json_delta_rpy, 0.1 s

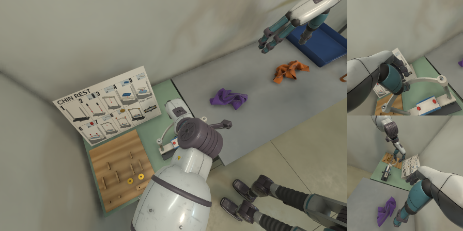R 514 -307 435, 0 0 -100, 59 81 0, 119, tips 21 -14 152, 30 130 154, 6 130 155. L 656 95 264, 14 -4 -99, -93 34 -14, 20, tips 21 -38 154, 33 -78 155, 9 -79 154. Base. Camera 501 276 837, 28 -29 -91, -75 -66 -2

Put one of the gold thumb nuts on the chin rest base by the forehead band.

{"left": {"position": {"x": 1.7, "y": 13.5, "z": 11.5}, "rotation": {"roll": 0.1, "pitch": 0.6, "yaw": 1.7}, "grip": 0.32, "thumb": {"thumb_x": -0.8, "thumb_y": 3.9, "thumb_z": 0.0}, "index": {"index_x": 0.0, "index_y": -3.1, "index_z": 0.0}, "middle": {"middle_x": 0.0, "middle_y": -4.1, "middle_z": 0.0}}}
